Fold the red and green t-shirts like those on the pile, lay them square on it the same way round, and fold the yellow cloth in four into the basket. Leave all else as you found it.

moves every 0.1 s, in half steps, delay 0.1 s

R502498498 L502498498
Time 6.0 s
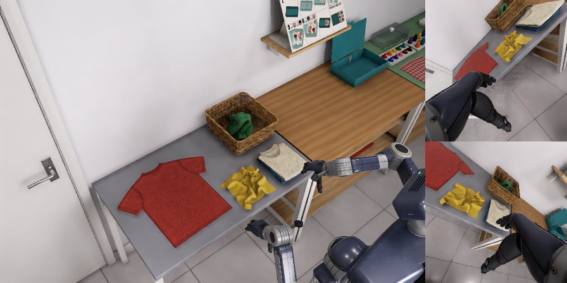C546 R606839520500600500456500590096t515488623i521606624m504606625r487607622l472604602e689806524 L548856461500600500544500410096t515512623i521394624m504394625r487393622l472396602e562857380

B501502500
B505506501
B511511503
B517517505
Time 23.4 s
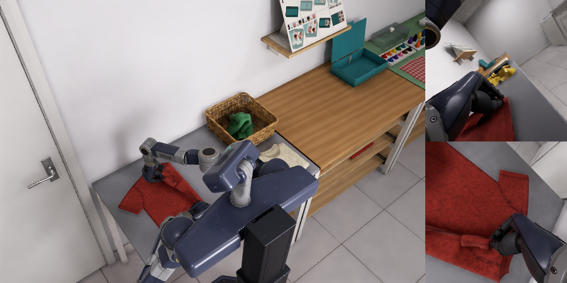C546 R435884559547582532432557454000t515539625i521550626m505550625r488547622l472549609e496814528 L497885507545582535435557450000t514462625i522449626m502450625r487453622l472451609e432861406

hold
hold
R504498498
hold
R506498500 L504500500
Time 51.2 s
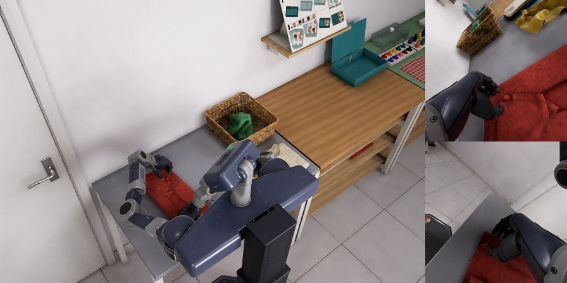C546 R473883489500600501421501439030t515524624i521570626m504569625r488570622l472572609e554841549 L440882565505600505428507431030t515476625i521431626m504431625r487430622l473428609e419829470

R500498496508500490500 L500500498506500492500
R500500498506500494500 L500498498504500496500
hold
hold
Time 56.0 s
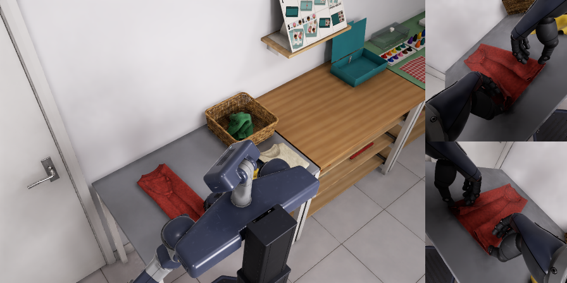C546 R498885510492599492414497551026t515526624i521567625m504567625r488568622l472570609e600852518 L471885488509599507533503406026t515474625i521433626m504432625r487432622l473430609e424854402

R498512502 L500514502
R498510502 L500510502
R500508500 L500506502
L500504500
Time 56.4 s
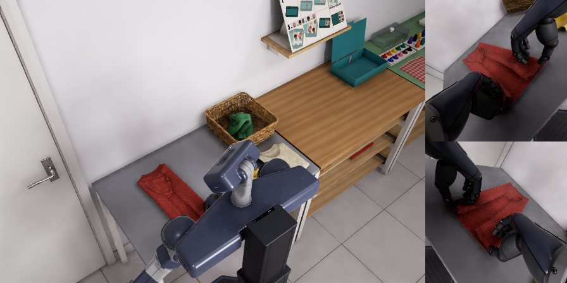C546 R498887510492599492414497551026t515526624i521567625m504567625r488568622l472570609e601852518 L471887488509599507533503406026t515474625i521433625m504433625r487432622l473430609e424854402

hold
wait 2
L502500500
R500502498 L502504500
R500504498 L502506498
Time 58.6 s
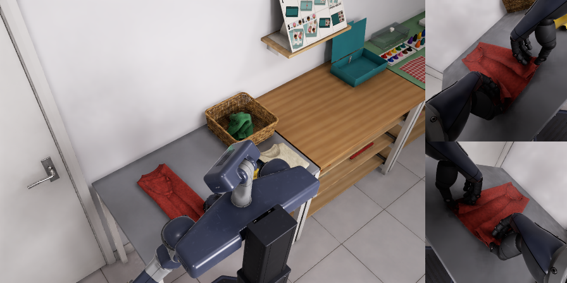C546 R498888510492599493414496551017t516533623i521565625m504565624r488561622l472562609e601852518 L471888489509599507533504406026t515473624i521432625m504433625r487432622l473430609e424853401

R500506500t500504499i500497499m500498500 L500506500t500495500i500505500m500505500r500505500l500505500
R496504502t501515495i500491497m500495499 L498506504
R494504504t503526489i499485495m500492498 L498506508t500495500i500506500m500505500r500506500l500505500
R492504504t503524488i499486495m500492497r500499500 L498506510t500495500i500506500m500505500r500506500l500506500
R492504504t502520491r500499500l501499500 L496506510t500495500i500506500m500505500r500506500l500506500
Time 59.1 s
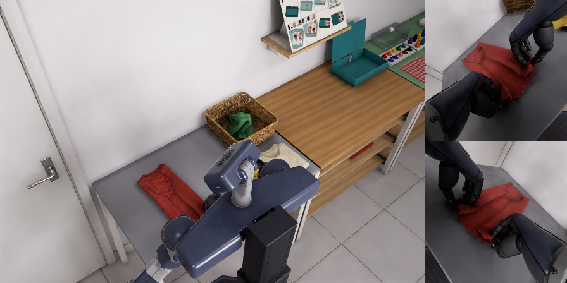C546 R496889511492599493414497551001t516544620i520560624m504560623r488559621l472562609e599853518 L470888490509599507533504406012t515468625i521441626m504441625r487440622l472438610e424854402

R492502506i500486495m501494498r500499500l501498500 L496506508t500495500i500506500m500504501r500506500l500506500
R494502504t502520490m501493498r500499500l500498500 L498506506t500495500i500506500m500504501r500506500l500506500
R498504502t502520490i499484495r500498500l500497500 Lt500494500i500506500m500504501r500506500l500506500
Rm500492498 Lt500493499i500506499m500505500r500506500l500506500
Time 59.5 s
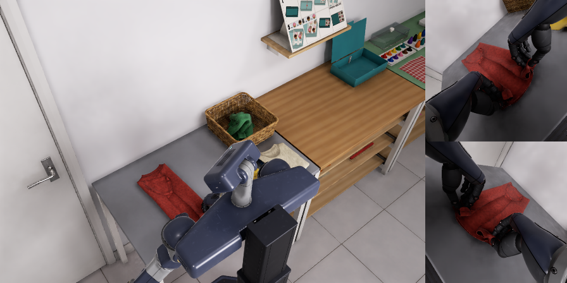C546 R495889512492599493414497551000t517544620i521560624m505559624r488557621l472560609e598854518 L470888492509599507533504406003t515464625i521446626m504446625r487447622l472445610e425855403

R500506500t502521489i499483494r500498500 Lt500492499i500507498m500505500r500506500l500506500
Rt503522489m500492498l500498500 L500504498m500505500
Ri500483493m500492497r500498500 Lt500491497m500502499
R502504500t503523488i500482493 L500506498t502477491i498511496m501505497
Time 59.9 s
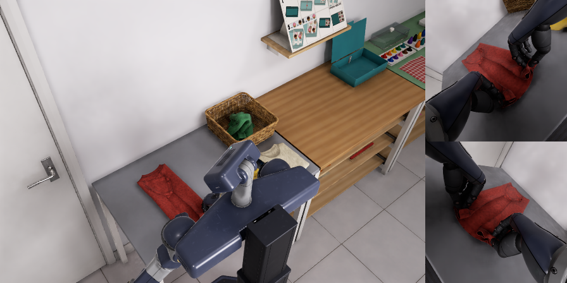C546 R495888512491599493414496551000t516544621i520560625m504558624r488555621l472557609e598854518 L470888492509599507533504406000t515462625i522450625m504450626r487453622l472451610e425855403

Rm501492497 Lt504466483i498517492m501509495
Lt504465481i498518491m501510495
Rt502524488l500499500
Rt502524488m500491497
Rr500499500
Lt504467482
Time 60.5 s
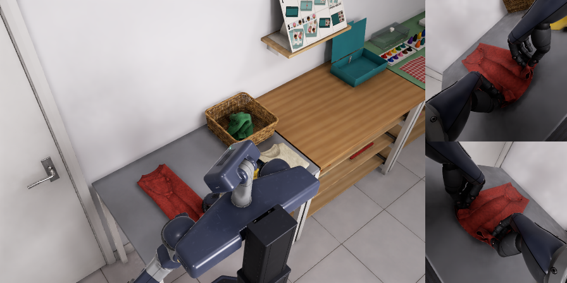C546 R495888512492599493414496551000t517544621i522560625m504558625r488554621l472555609e598854519 L470888492509599507533504406000t516457624i521450625m504449625r487453622l472451610e425855403

Rt502525487i499481492l500499500
Rm500491496
R500504498 L498502500
R500500500r500499500 L498498500
R498492502m501490496 L498492502
R496480504500498500500 L496480504498498500500
R494470506500498500500t502525487 L494470508m501511494
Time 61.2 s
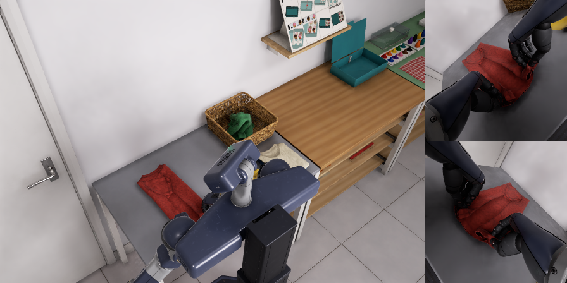C546 R495887512492599493414497551000t517544621i522560625m504558625r488553621l472555609e597854519 L469887492509599506533503406000t516455623i521449626m504449626r487453622l472451610e425856404

R494466508 L494466510500498500500
R492464512i497480492 L492464510
R489464514 L490464512500498500500
R487464514i499480492 L485464515500496500500
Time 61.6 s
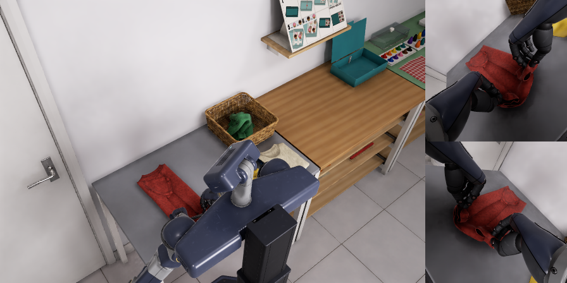C546 R493880515492599492414497550000t516544622i519560625m504558625r488553621l472555609e591857520 L467879494509599506534503406000t516455623i521449626m506449626r487453622l472451610e429860409

R487466516498502500500l500499500 L485466515
R487470518498504500500i501480492 L485470515500498498500
R487474516498504500500 L487474514
R490480512t502526486m500489495r500499500 L490480510502498498500
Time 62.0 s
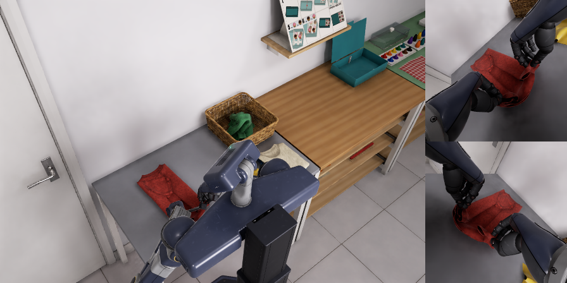C546 R490873519492599491415498552000t517544622i522559625m504558625r488553621l472554609e583860522 L464872498510599506536502407000t516455623i521449626m506449626r487453622l472451610e432864415

R494486508500502502500 L494486508
R498492504 L496492504
Ri498480492
hold
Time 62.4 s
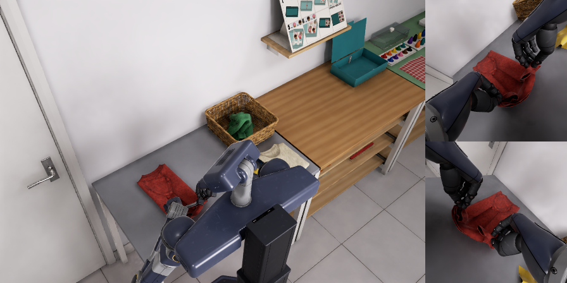C546 R488870520491599491415498553000t517544622i522559625m503557625r488552621l472554609e581861523 L463870500511599507537502407000t516455623i521449626m506449626r487453622l472451610e432864416

R500500498
hold
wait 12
R500496502 L500496500
R496490504 L496490504
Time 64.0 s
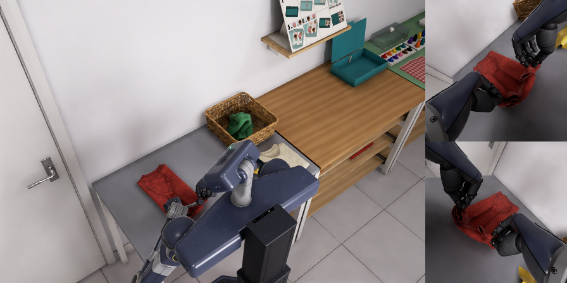C546 R488870520491599491415497553000t516544622i520559626m503557625r488552621l472554609e581861523 L463870500511599507537503407000t516455623i521449626m506449626r487453622l472451610e432864417

R492482510498502500500 L492484508500498498500
R489476516 L486478511
R487472522498502500500 L481472515500496498500
R485470523498504502500 L479468519500496498500
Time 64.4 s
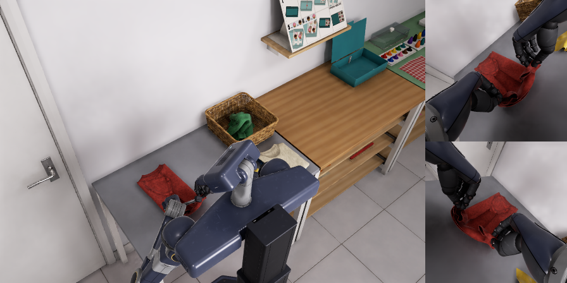C546 R486866523491599490416498554000t516544622i520559626m503557625r488552621l472554609e576859528 L460866502512599507538502408000t516455623i521449626m506449626r487453622l472451610e431863422

R481470525498504502500 L479470521500496498500
R481472527498504502500 L477472523500496498500
R479474529496504502500 L475474525502496496500
R477478529496504502500 L475478527502496496500
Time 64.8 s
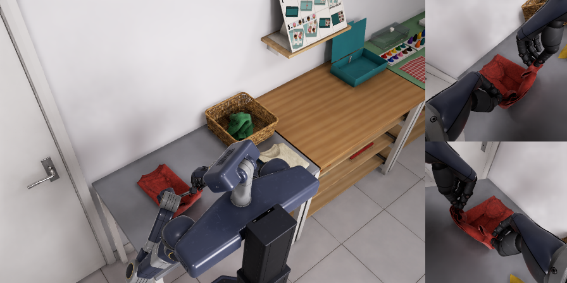C546 R482860529490599488417498556000t516544622i520559626m503557625r488552621l472554609e570855535 L455860507513599507541501409000t516455623i521449626m506449626r487453622l472451610e426860430

R477482531498506502500 L475482527502496496500
R477484533498506502500 L473484529502494496500
R475486533496506502500 L473486531502494496500
R473488531496506502500 L473488531502494496500
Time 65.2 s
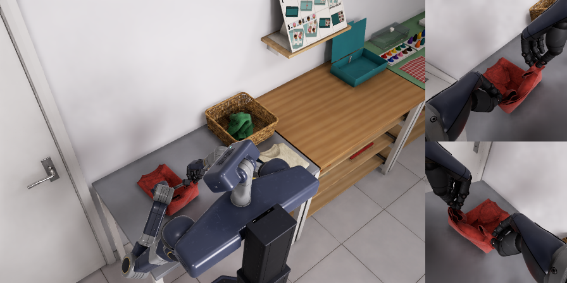C546 R475856537488598485420500560000t516544622i520559626m503557625r488552621l472554609e565852540 L448856515517598509545501411000t516455623i521449626m506449626r487453622l472451610e422856434

R473490533498506502500 L473490531500494496500
R473492533496506502500 L471492531500494496500
R473494533496506502500e485482515 L471494533502494496500e485484513
R473496533498506502500 L471496533502494498500
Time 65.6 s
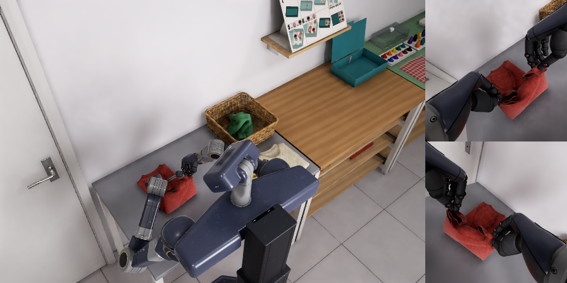C546 R470854544487598483422501563000t516544622i520559626m503557625r488552621l472554609e561848543 L443854521519598510548499413000t516455623i521449626m506450626r487453622l472451610e420853438

R473500533498506504500 L473500531502494498500
R475504533496506504500 L473502531502494496500
R475506531496504502500 L473506531502494496500
R473506531498504502500 L473508531502496496500
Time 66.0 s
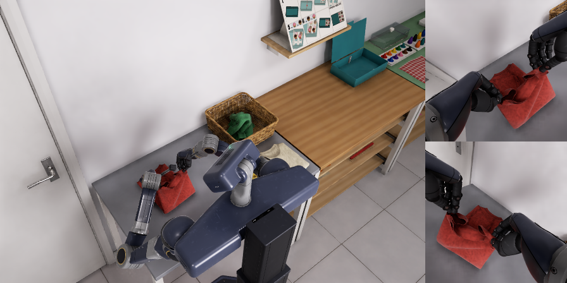C546 R464855552485597480425501566000t516544622i520559626m503557625r488552621l472554609e558847545 L436854529521597512552499415000t515454623i521449626m506451625r487453622l472451610e419851441

R473510531498506502500 L473512531502496496500
R475512533498506502500 L473512531502494498500
R475514531498506502500 L473514529502494498500
R475514531498506502500i500480492e486492505 L475514529502496498500
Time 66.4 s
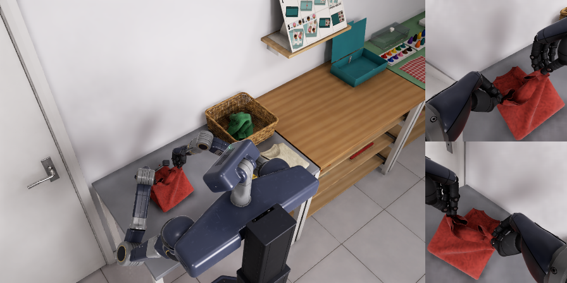C546 R457857559483596479427502569000t516544622i520559626m503557625r488552621l472554609e554845546 L430857536523596513555498417000t515454623i521449626m506451625r487453622l472451610e419851443

R477516529498504502500e488490506 L475516529502496496500
R477518529498504502500l500499500 L475518529502494496500
R477522529498506504500 L477522527502494498500
R477524527498506504500 L477524525502494498500e498494510
